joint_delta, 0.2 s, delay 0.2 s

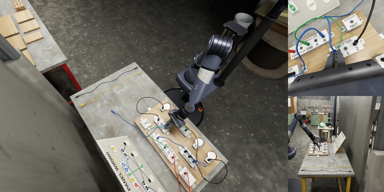R joints -32 38 104 -67 25 102, 513 182 71, 56 -10 -82, -18 -98 0, 11. Torso joints 530. Base. Camera 841 326 1008, -32 -39 -87, -80 60 3

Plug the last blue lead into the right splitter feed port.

R501517499467494536489 B500500500
